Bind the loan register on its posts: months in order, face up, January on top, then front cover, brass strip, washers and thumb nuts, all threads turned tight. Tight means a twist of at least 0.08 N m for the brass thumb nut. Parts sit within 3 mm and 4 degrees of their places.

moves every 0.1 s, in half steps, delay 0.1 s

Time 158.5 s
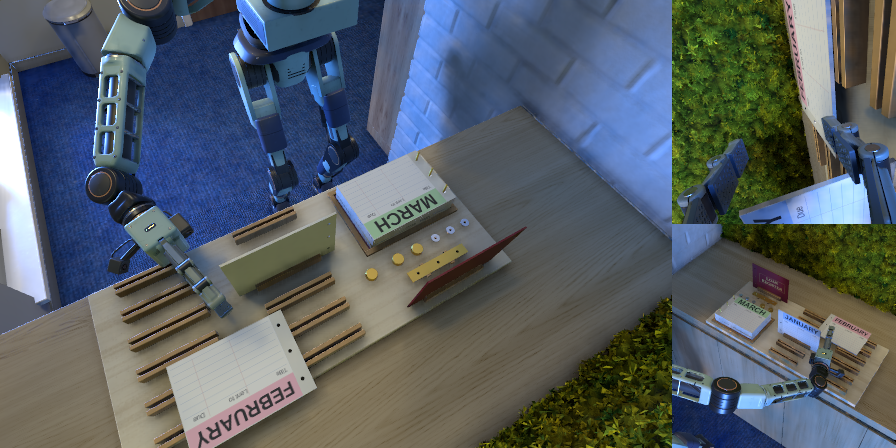C560 R458645294571517432487599511082e416600424

R520532500
R512526497
R508518494
R513512490
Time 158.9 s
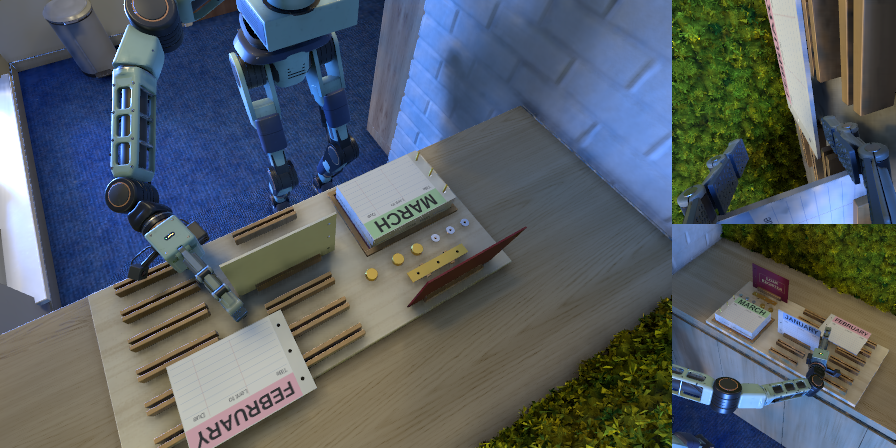C560 R463651294571517432487598512082e418604423

R516506487
R517502484
R516500482
R519502483
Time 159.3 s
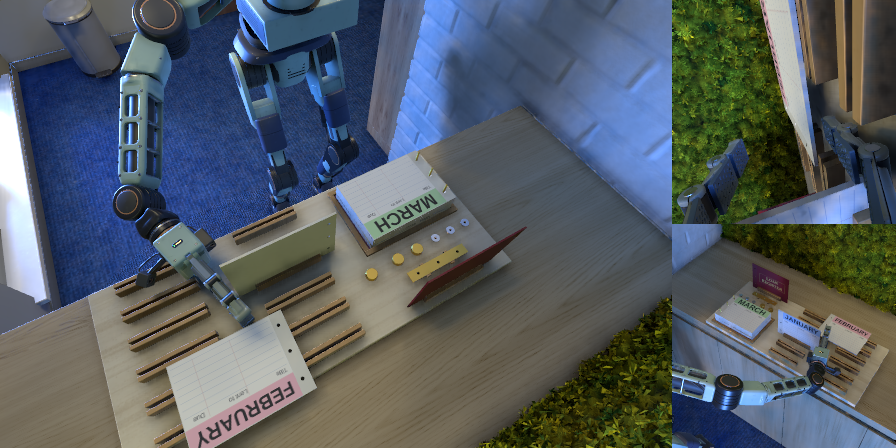C560 R466653292572518432487598512082e421606420

R515502485
R512500488
R507502491
R507502495
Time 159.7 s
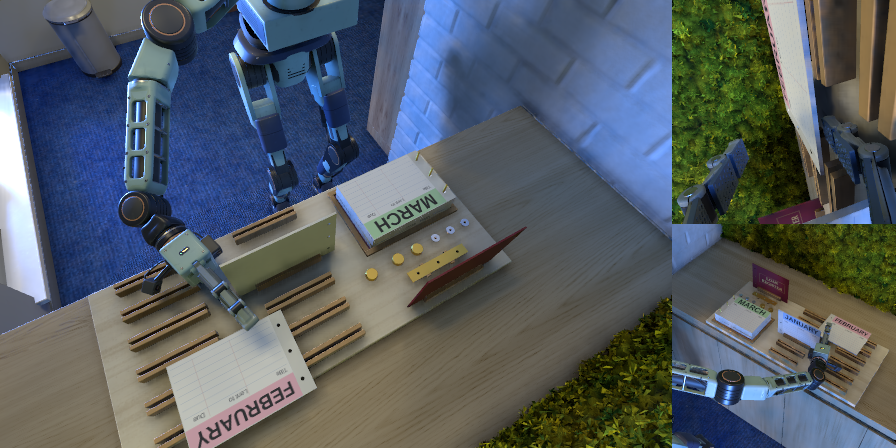C560 R469653289572518433487598512082e425607417

hold
hold
hold
R506500493
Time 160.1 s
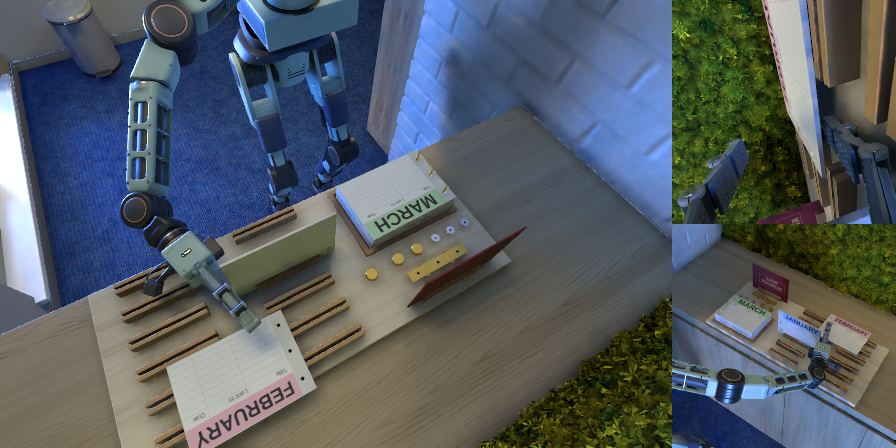C560 R470653288571518432487598512082e426607417

R511500489500500500460
R508500492500500500460
R502498499500500500460
R498498501500502500460
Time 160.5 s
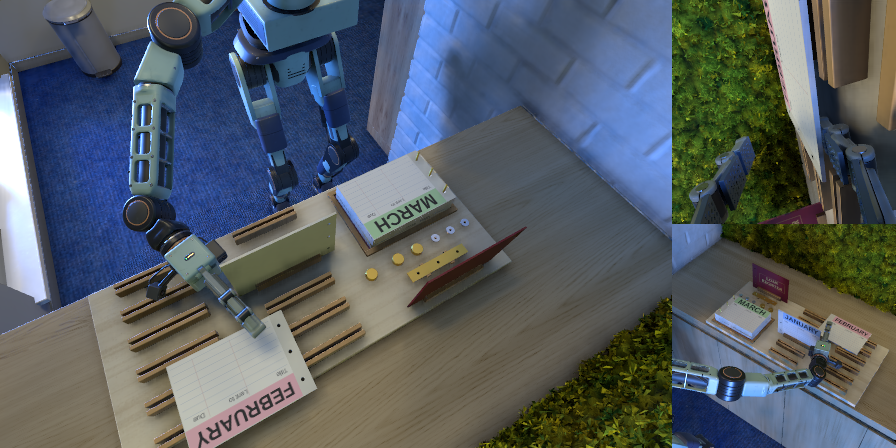C560 R472653287572518433487598512068e428607415

R499498498500500500460
R500498500500500500460
hold
hold
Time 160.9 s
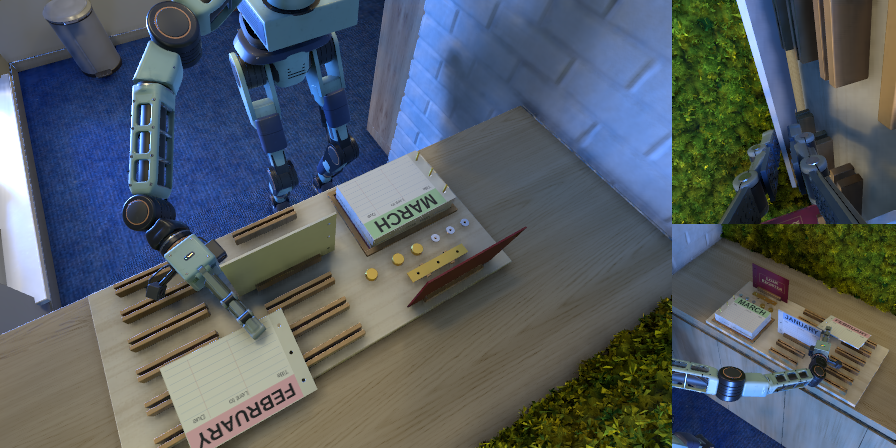C560 R472653287571518432487598513007e428607415

R500500500
hold
R500496500
R498482501
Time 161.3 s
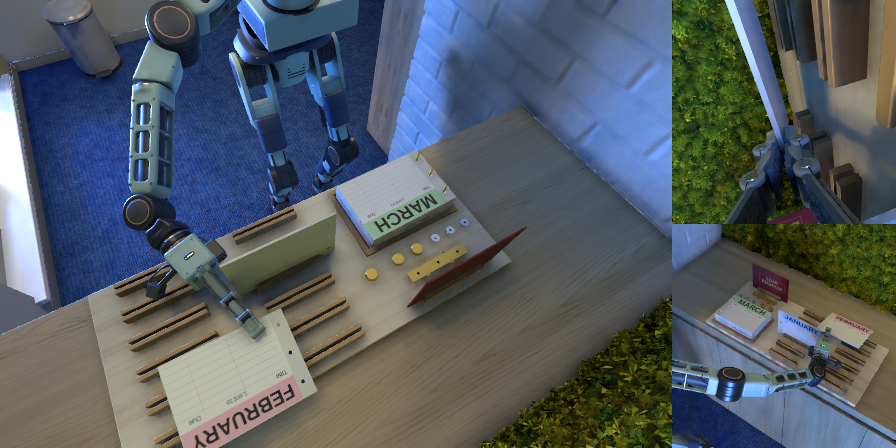C560 R472653287571518432487598513003e427607416

R496466502
R496452500497500499500
R493444499497498497500
R493430499492498492500
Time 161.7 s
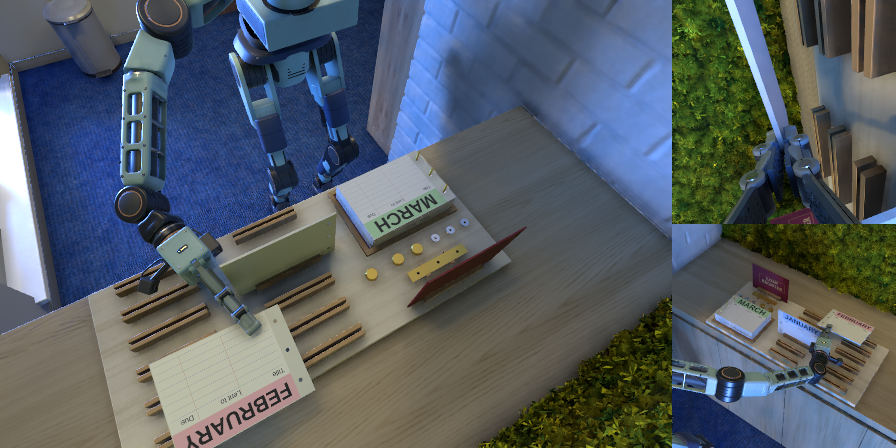C560 R471645287571517432487598512003e425603417

R490418498489500489500e482490510
R488412497486500488500
R488416497488498488500
R490436498492498491500
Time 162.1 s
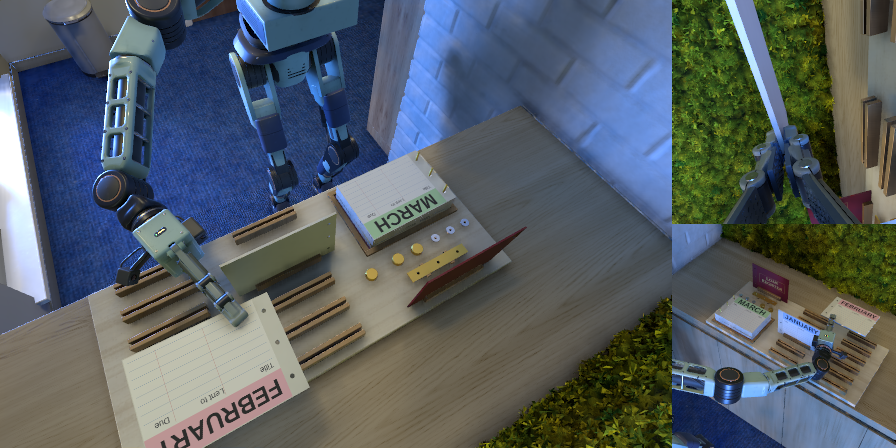C560 R469627286573507432495600505003e422599419

R496460500493500494500
R498478501
R498488501497500497500
R499494498
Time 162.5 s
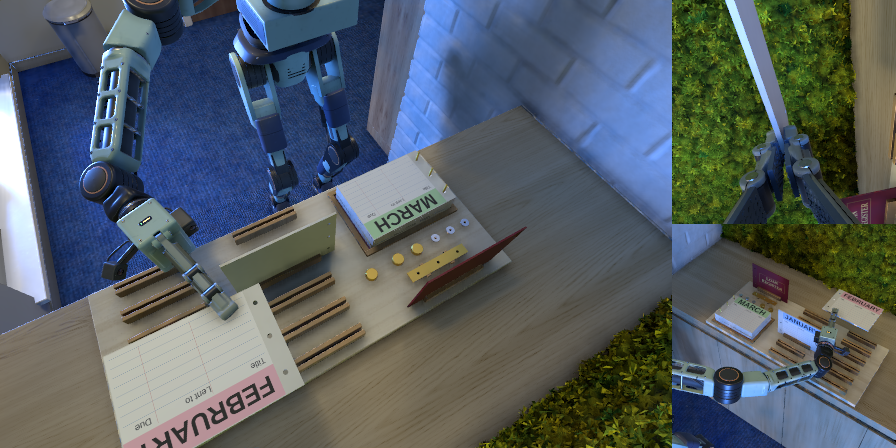C560 R468619286573502432499600501003e421596419

hold
R500498500
hold
hold
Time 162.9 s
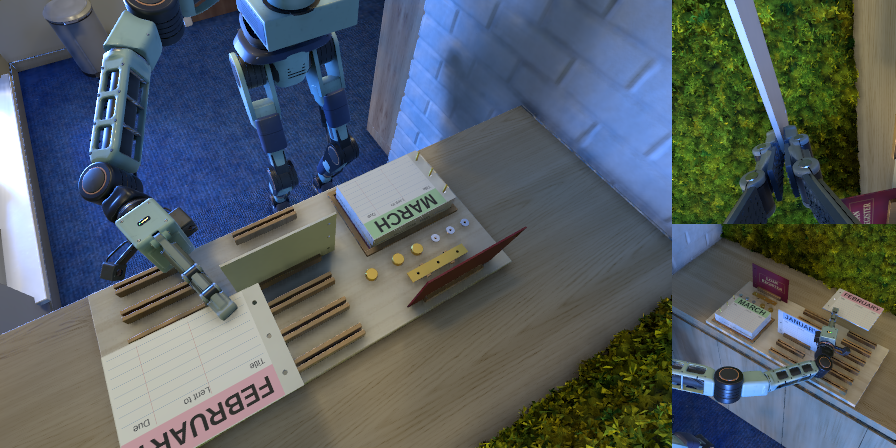C560 R468619286573501432499600501003e421597419

hold
R513500516
R527498537
R540496559
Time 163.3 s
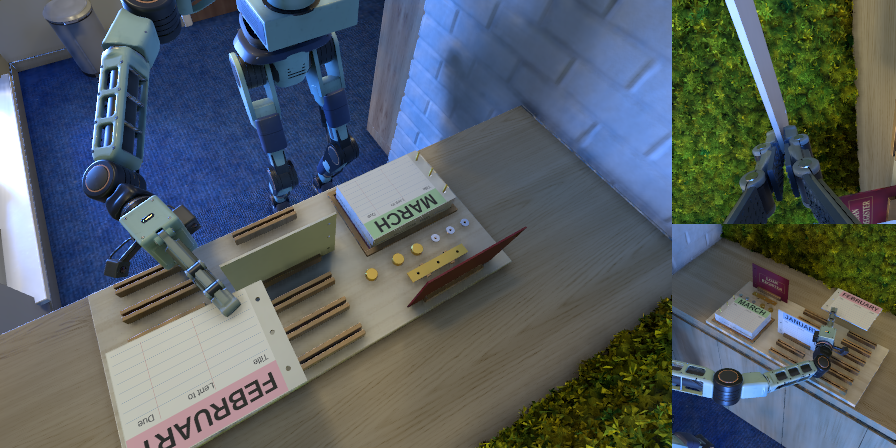C560 R469619287573501432499600501003e419596420

R552496576
R558496584
R561498587
R561498587
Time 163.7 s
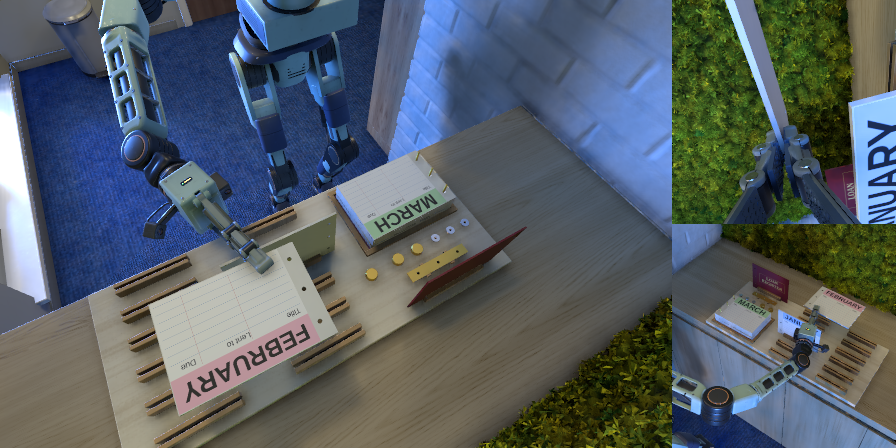C560 R480619304572501431499600501003e407595433

R560498585497496499500
R560498585
R561498587
R560498583
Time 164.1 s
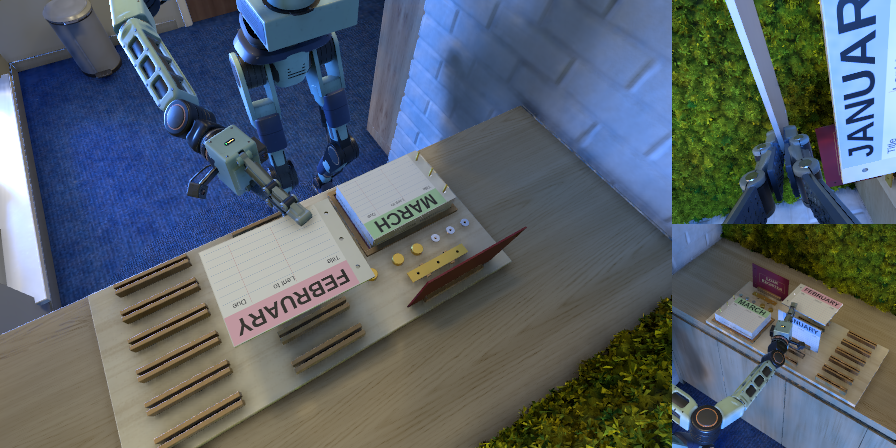C560 R493619323573501431500600501003e399602446

R560498583
R560500583
R560500583
R560498585
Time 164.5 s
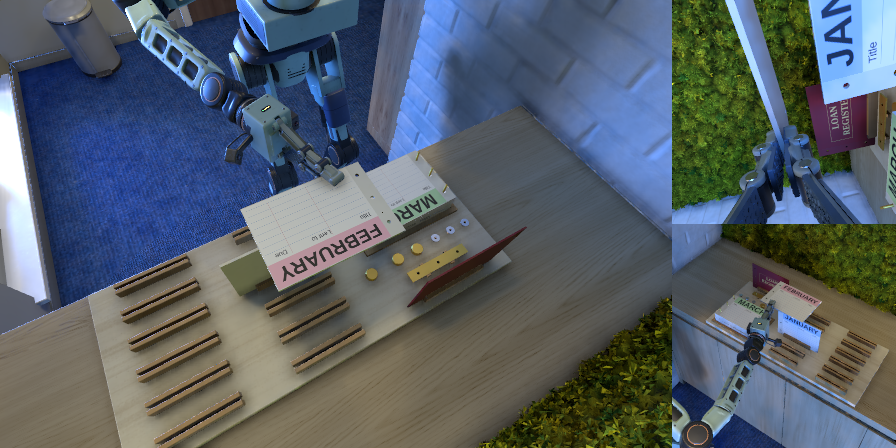C560 R504619339573501431500600501003e397613456

R560498585
R561500587498498501500
R559504581
R562516580e520554522
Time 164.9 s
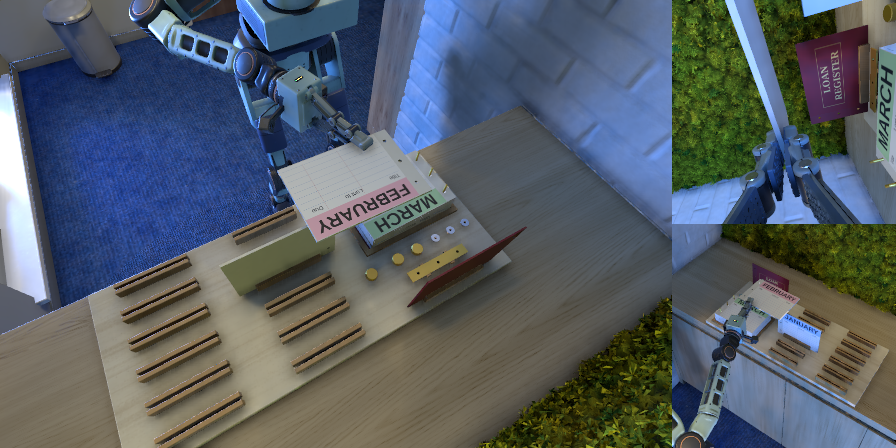C560 R519619361573501432499600500003e399627464

R562530574e515534511
R553552553e510516498
R546574537e505504487
R539586520e506500478
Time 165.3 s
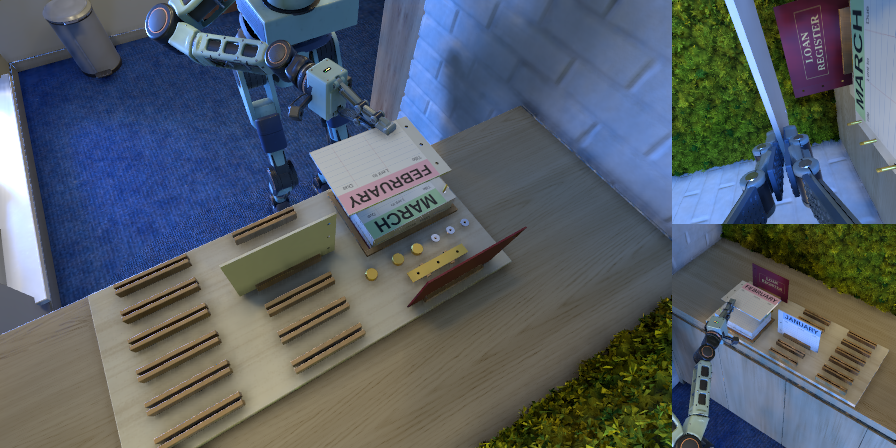C560 R531628375573500432500600500003e403636467

R529582507500498500500e506498473
R518560501e505494476
R509538501e503494481
R504520500e500490485
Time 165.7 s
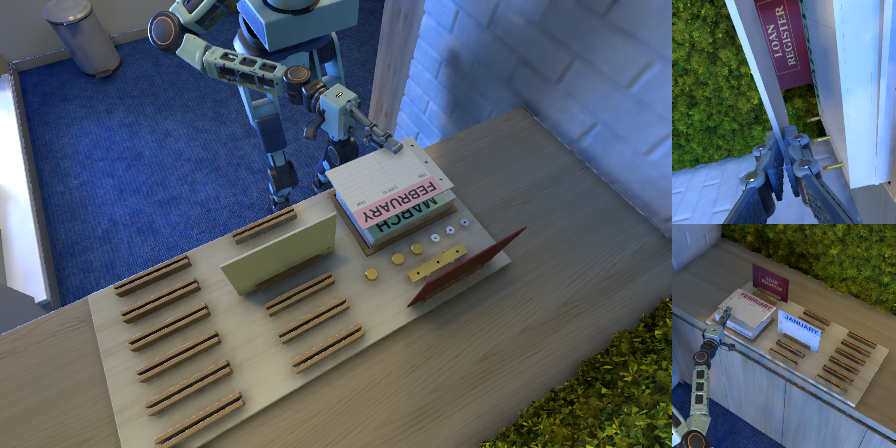C560 R537643377574500432500600500003e406638463

R504512500e500492489
R502506499e499492492
Re497494493
hold
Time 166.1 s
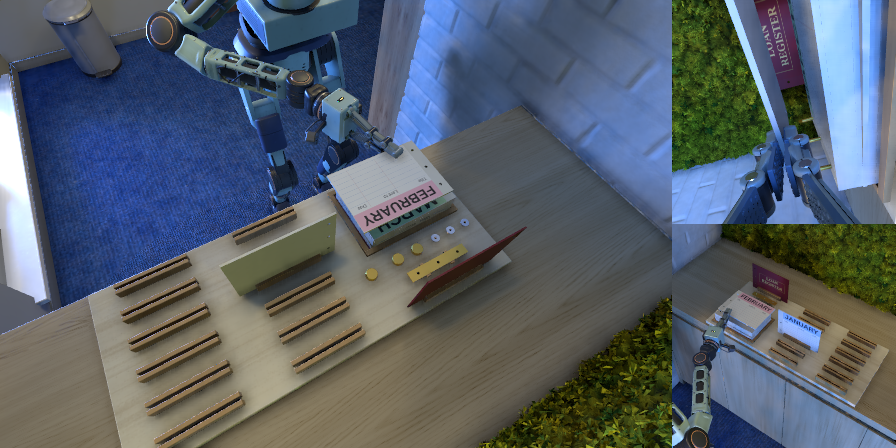C560 R537646377574500432500600500003e406636460

hold
hold
R511506506e504496485
R523514512500498500500e508494473
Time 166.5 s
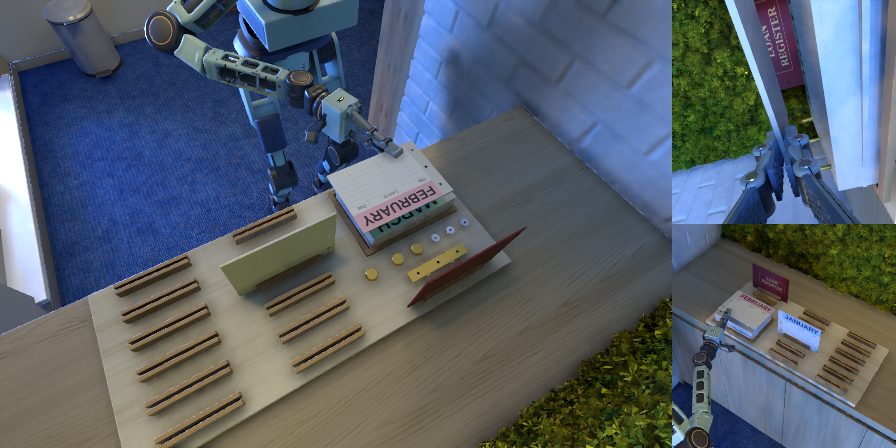C560 R537646377574500432500600500003e405636460

R523516512e511496474
R517510510e508496479
R511506506e505492481
R506504504e501488482
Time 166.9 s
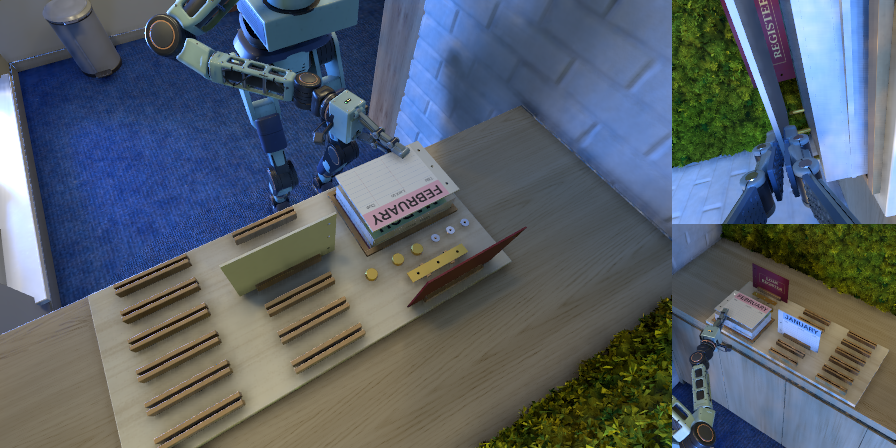C560 R542648379574501433500600500003e407634454

R503502503e500488485
Re501488487
hold
hold
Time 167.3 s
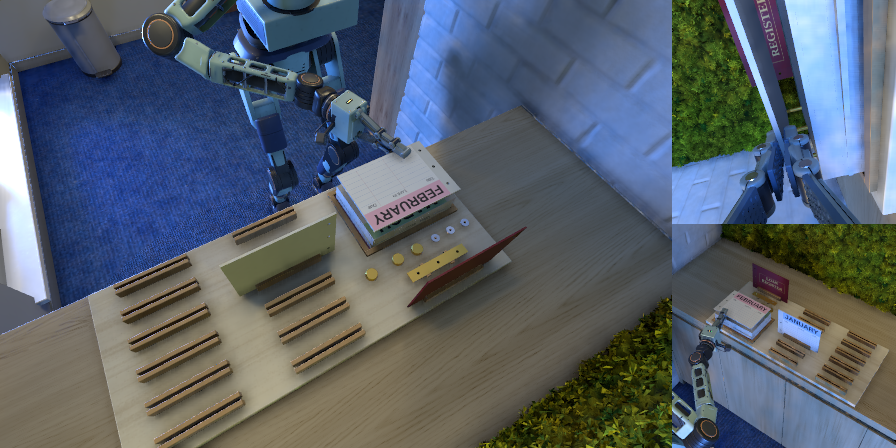C560 R542649380574501433499600500003e407632451

hold
R500500500e499494494
R500502500e499486487
R500504500e499486487
R500506500e500490489
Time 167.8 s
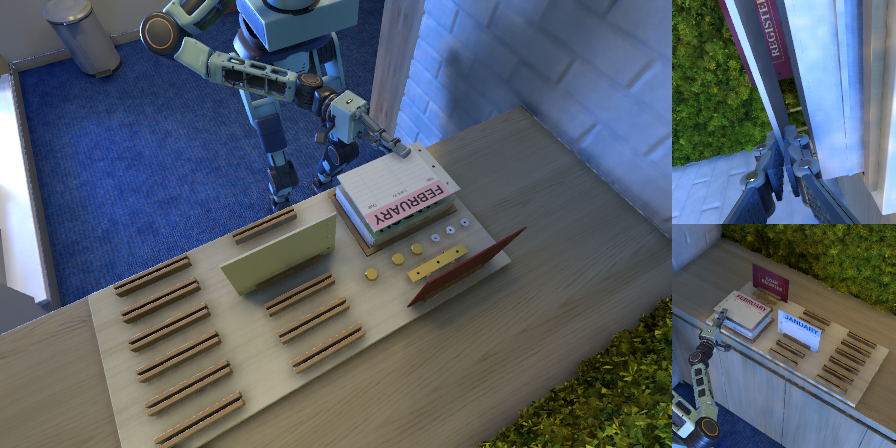C560 R542649380574501433500600500003e407630449

R500508500e501490487
R500508500e501488487
R500506500e501488487
R500504500500500500500e501488487
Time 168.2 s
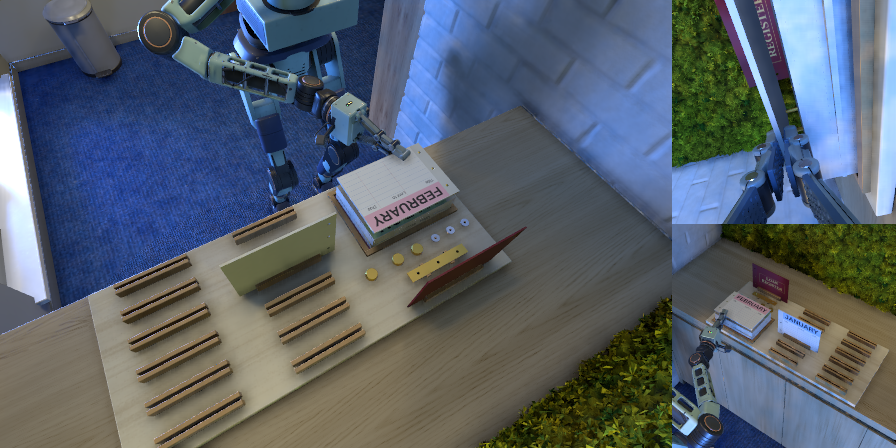C560 R542651380574501433500600500003e407628447

R500504500e501486487
Re503486486
hold
hold
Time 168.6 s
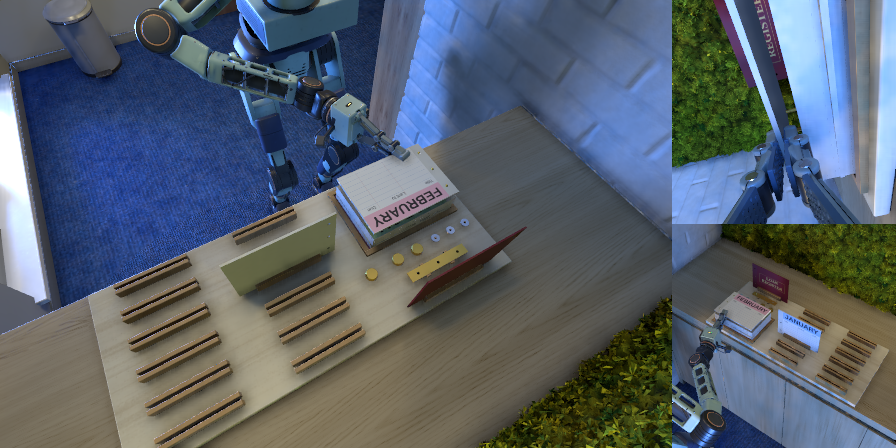C560 R542651380574501433500600500003e408625444

hold
R501504502e499492494
R499504503e501484487
R500504500e502482484
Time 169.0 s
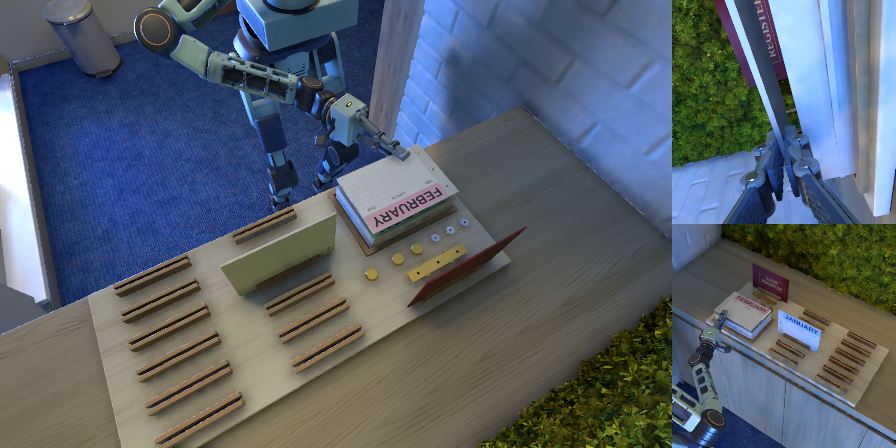C560 R542651380574500433500600500003e408624443

R500502496e503482481
R504502498e505482481
R503504501e506484482
R500504500e504484485
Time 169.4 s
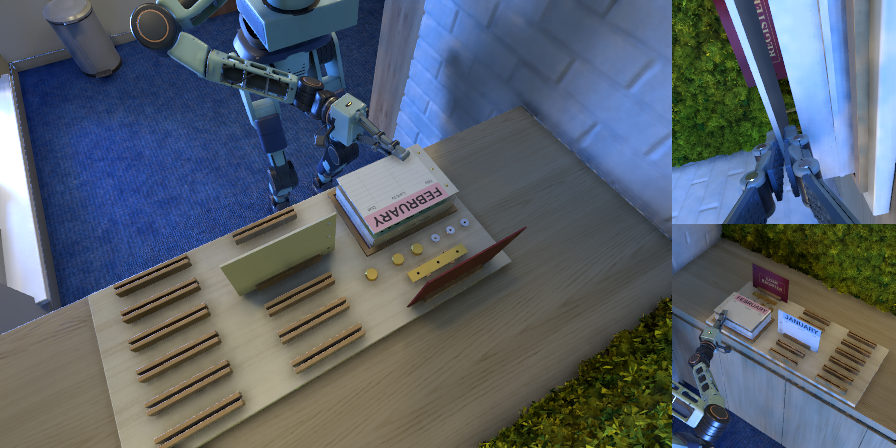C560 R542651380574501433499600501003e409620439

R497504499e501482487
R501504497
R504504498
R502504499
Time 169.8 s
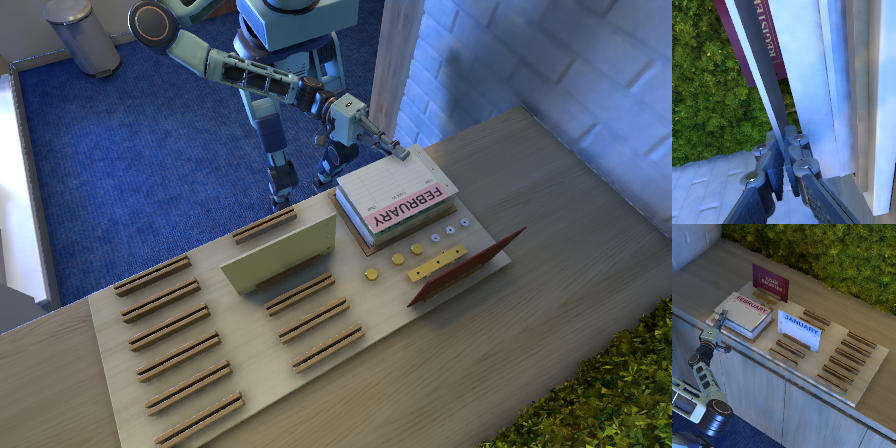C560 R542651380574500433500600500003e410617436

R499502503
R500502500
hold
R501504497500498500500
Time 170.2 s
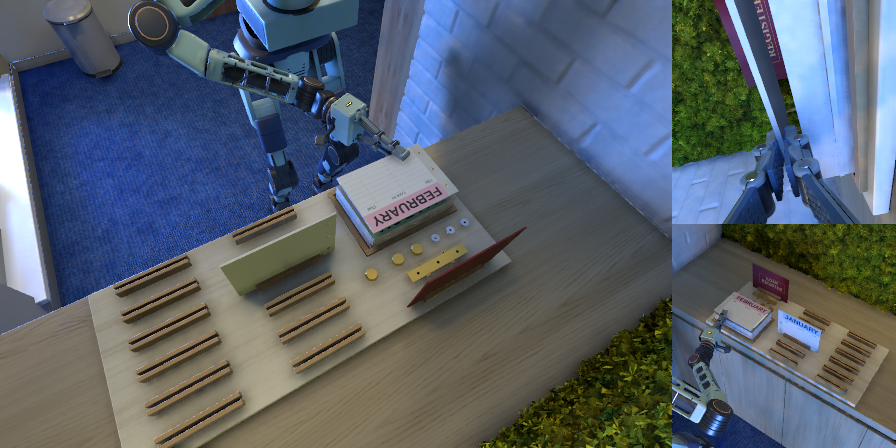C560 R542651380574501433500600500003e409616436

hold
hold
R502502499503500501500
R502502499505500502500
R502500499506500504500
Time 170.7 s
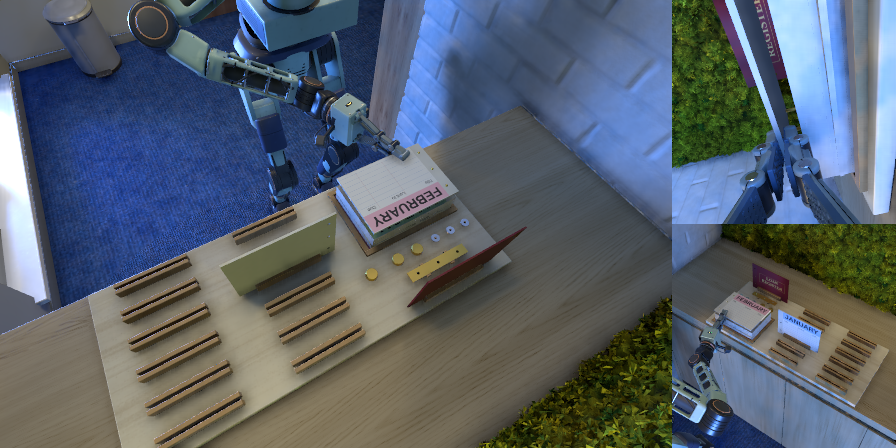C560 R542651380574501433499600501003e409616436

R502500499506500504500
R500500500504500505500
R500498500503500503510
R500496500503500501504
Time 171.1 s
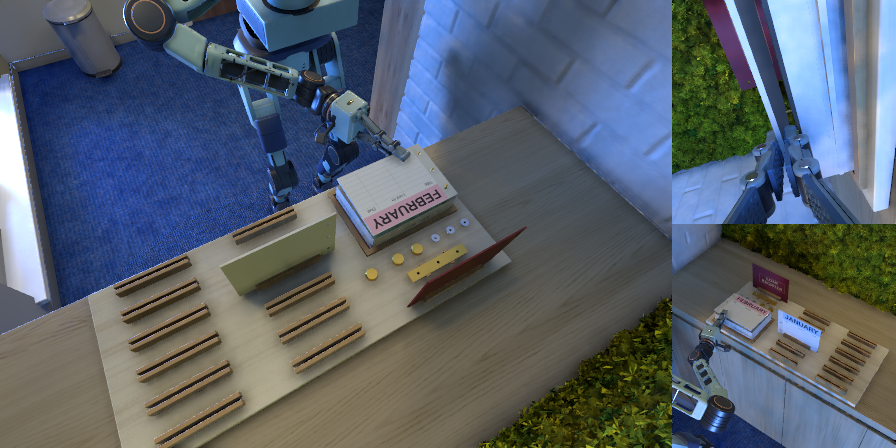C560 R542651380574507433496600506003e410612434

R500494500
hold
R500500500
R497500503503500503500
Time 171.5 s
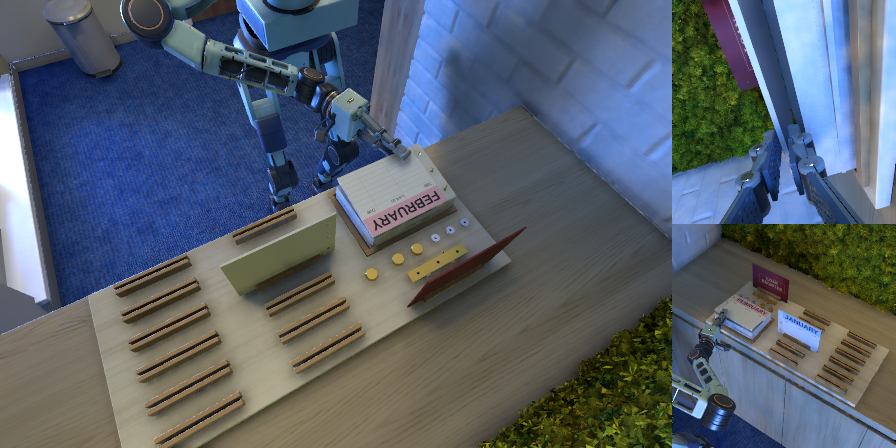C560 R542651380574508433496600507010e410610433

R493500509509500505500
R493500514511498504500
R491500515511500504500
R489500515511500506500
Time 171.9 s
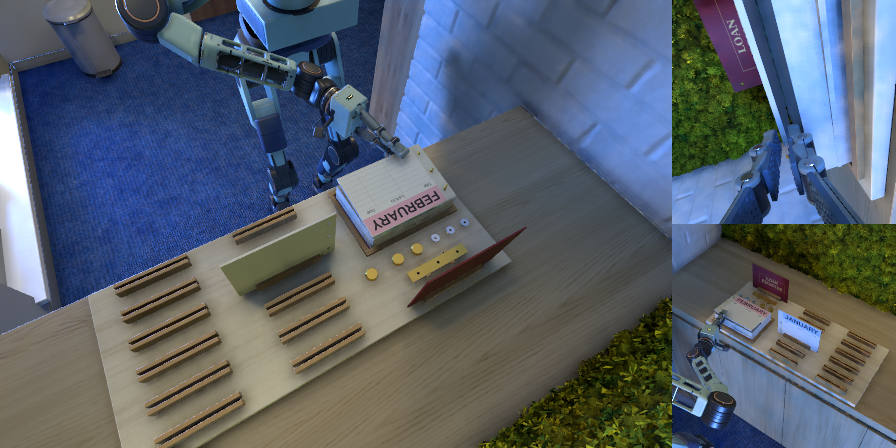C560 R541651382574513434493599512010e409605433

R486498519511500506500
R474498520
R460496519501500502516
R441492504501500502500
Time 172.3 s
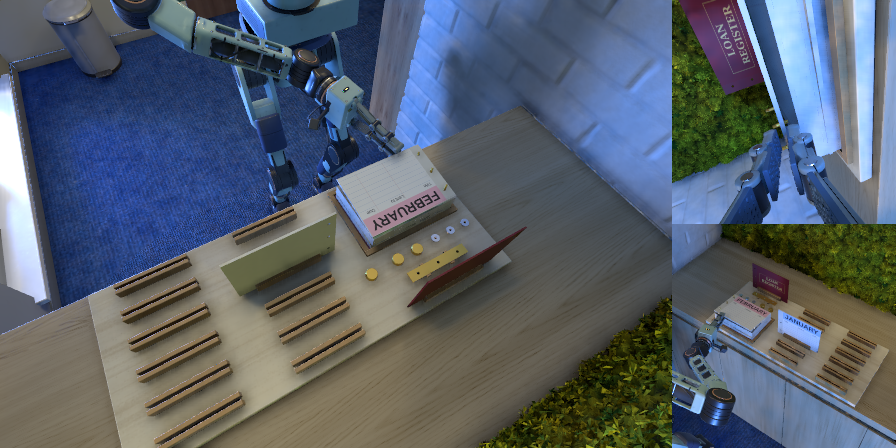C560 R537650385573521435489598519010e407598434

R428488483502500504500
R418484466503506512500
R412482457506512519500
R412480453508512523500
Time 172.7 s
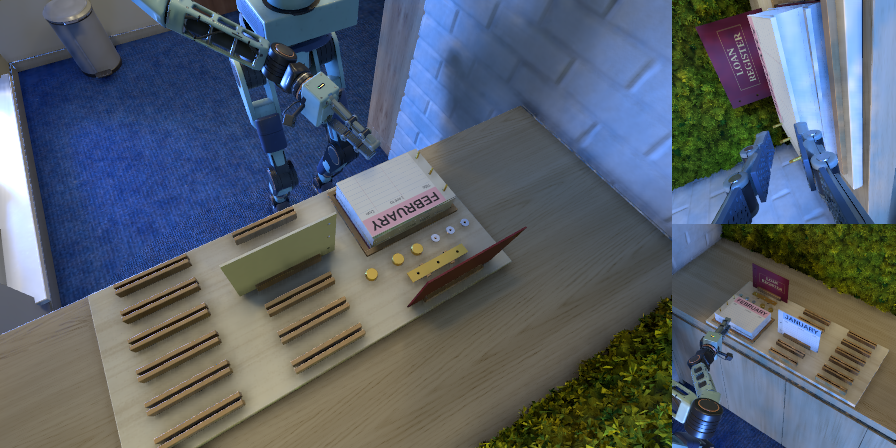C560 R522648382570525433485597521026e398586447

R408478448508514525500
R411478449507516527500
R414476452508518529500
R423476457509520531500
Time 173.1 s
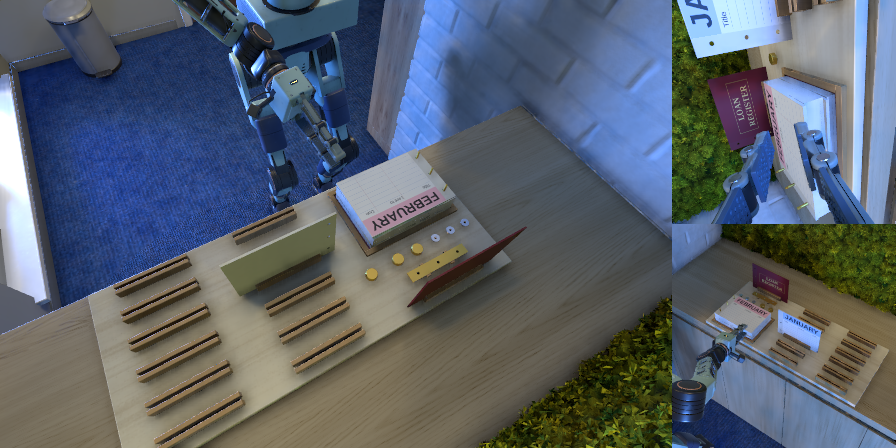C560 R502643372557541429470591528026e401558453

R434476463509520531500
R445478469511518530500
R450478474511518530500
R452476475510520533500
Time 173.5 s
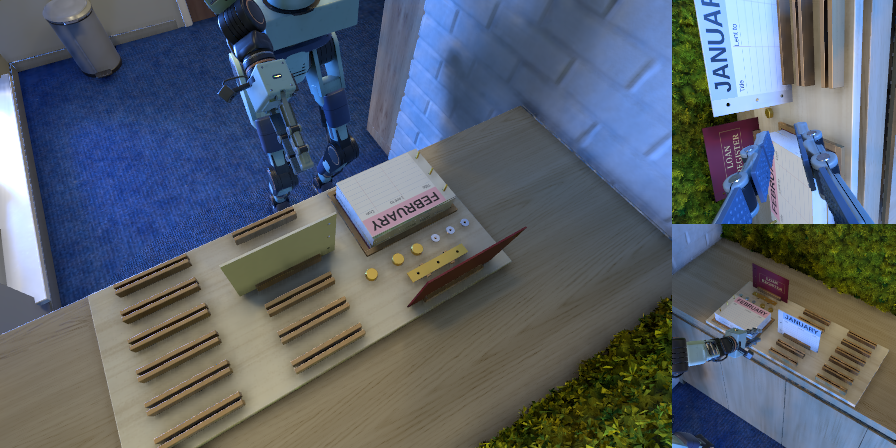C560 R487637363536557426455580540026e420530454

R454478478510520533500
R453476477510518533500
R451476477510518533500
R453474477510520533500
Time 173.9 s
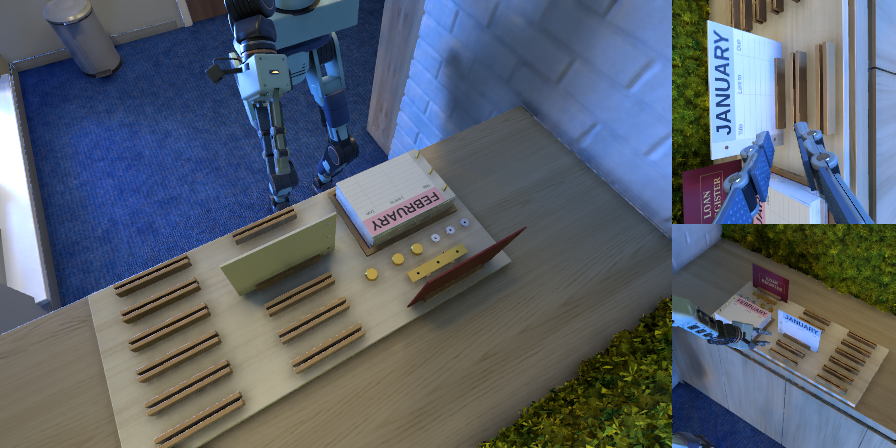C560 R477632358511567427444565551026e447512454

R456474478509520531500e598478501
R457476481511518530500e579488497
R460480487511518530500e566496491
R467480490510518533500
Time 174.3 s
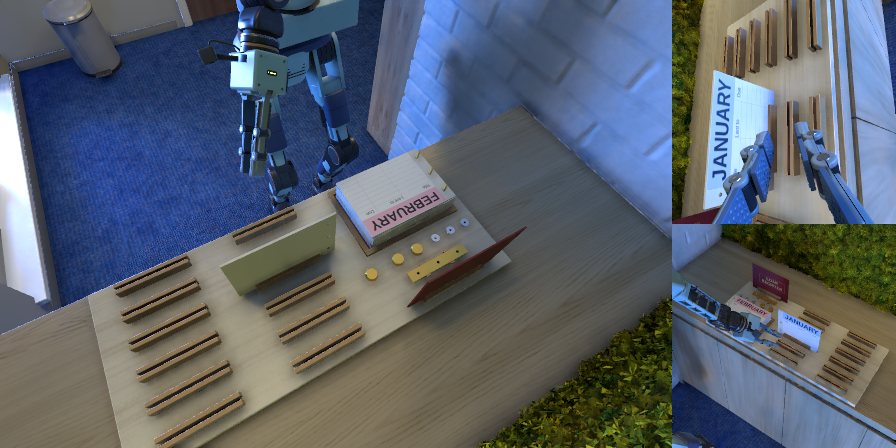C560 R468626353489571430440551561026e469507455

R470484496512518532500
R474484500512520532500
R479486507510520533500
R485486511510518533500
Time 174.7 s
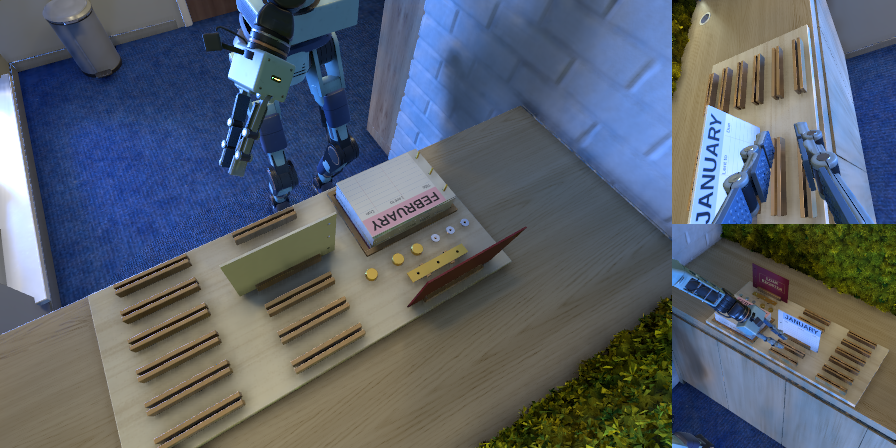C560 R461620351461570440440530574026e477507452

R488486514512518532500
R490486513511518530500
R492486512508518529500
R493490509505514522500
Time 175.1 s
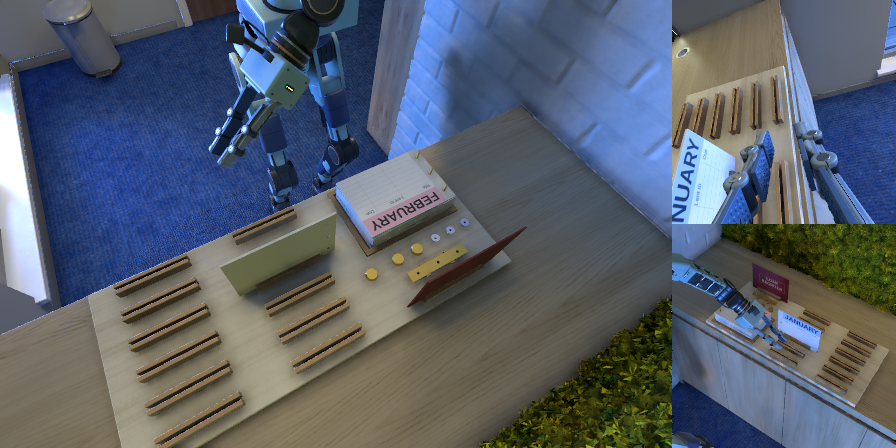C560 R458617354438562452445510583026e482511445

R496494506504508515500
R497496503502504510500
hold
R498498501501502502500
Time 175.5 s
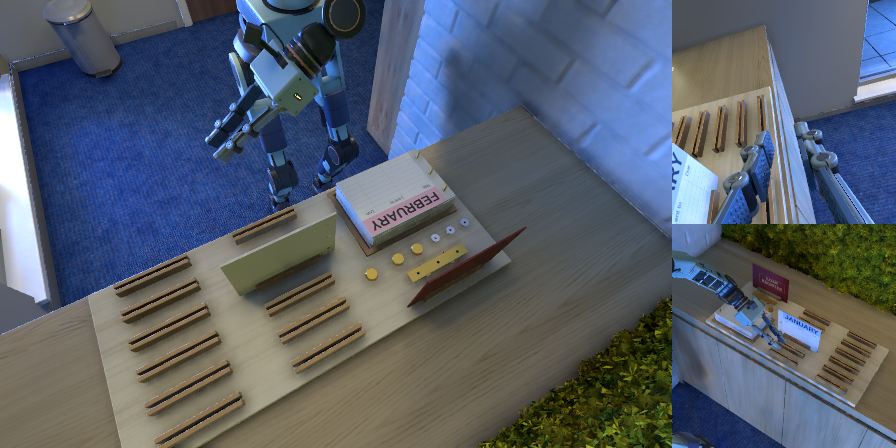C560 R457615355427555458451501587026e485514441

hold
hold
hold
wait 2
R499500498497500499500
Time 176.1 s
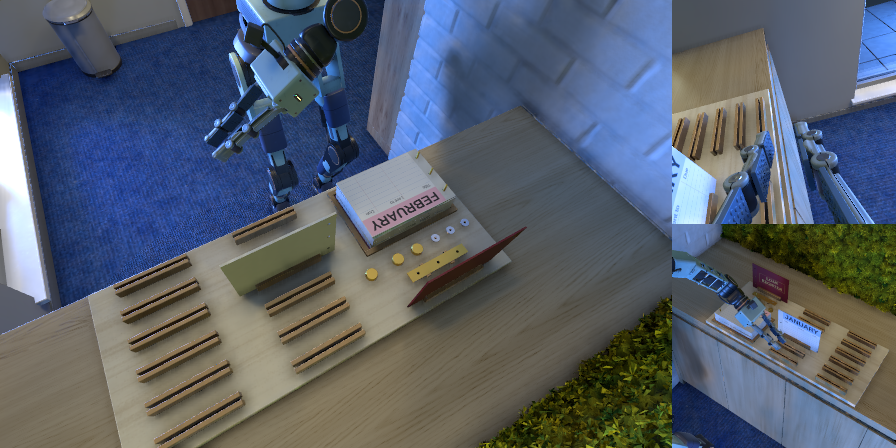C560 R457615355427554459452500588026e486514440

R500498496495500498500
R501496491491500499500
R502494488487498499500
R504492485483498496500
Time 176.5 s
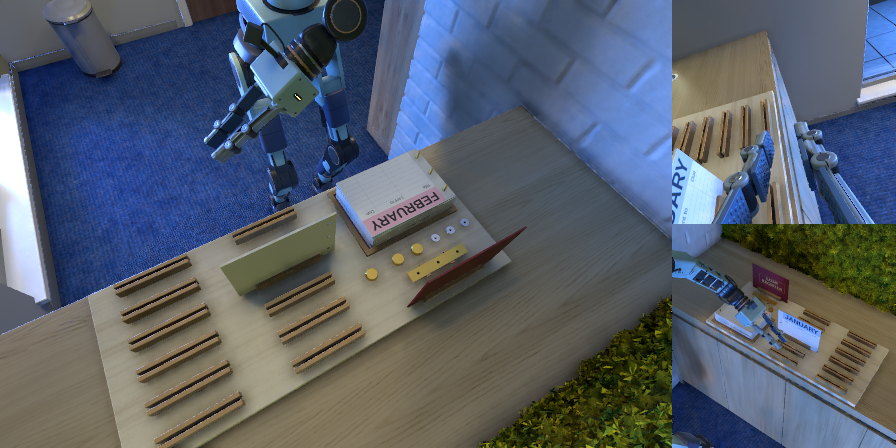C560 R457615354427553457452504587026e486514441

R506490482480498493500
R508490477475496493500
R509488476473494492500
R514488477474494489500e510496509
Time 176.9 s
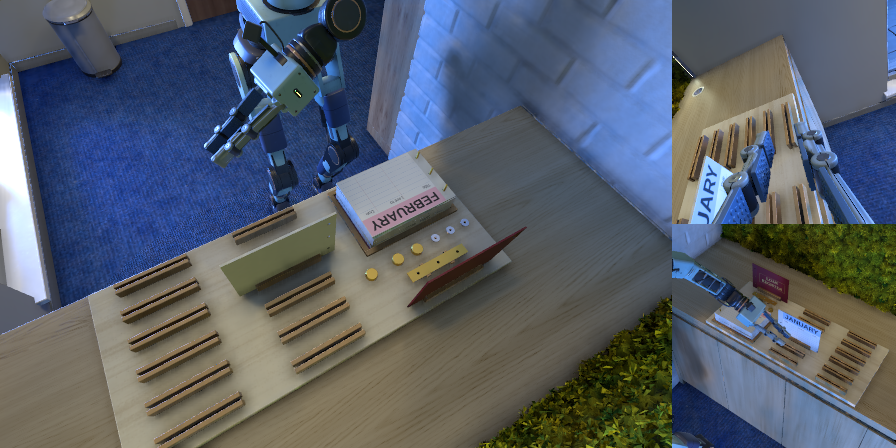C560 R459613350431548446450522584026e486513441

R518490477472494486500e513496510
R525490476469492483500e509496511
R527492477470490480500e507494510
R531494480473488477500e507494512
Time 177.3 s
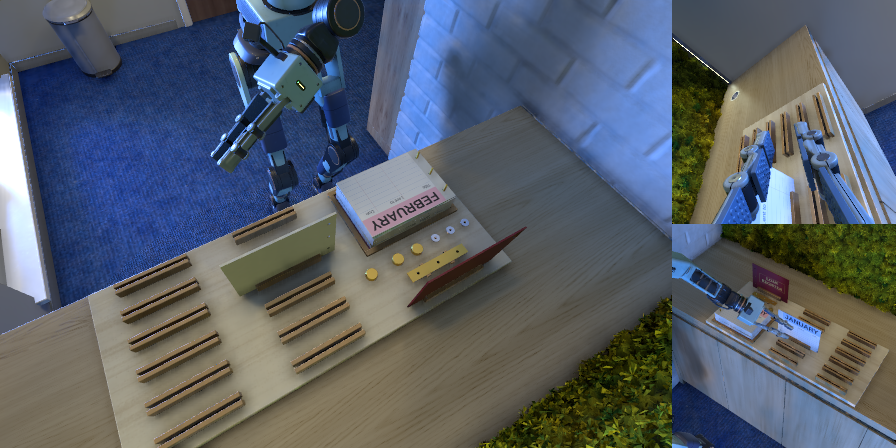C560 R462610345438543435450542576026e488513444

R538498482473488472500e507494512
R542502486476488469500e507494512
R545508494479486466500e506494515
R548512501482486464500e506494515
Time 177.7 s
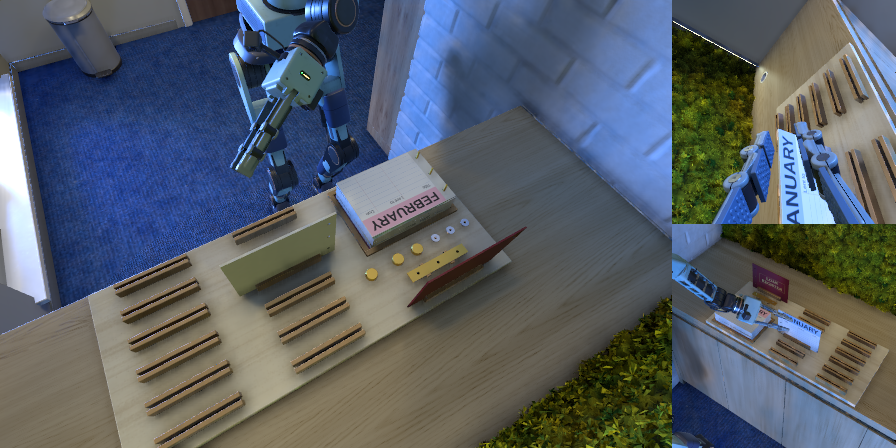C560 R472610341455540420456568559026e490511446

R549518507488486462500e506494515
R552522510493486459500e506492515
R555528518500488459500e504492515
R556530524504488459500e505494517
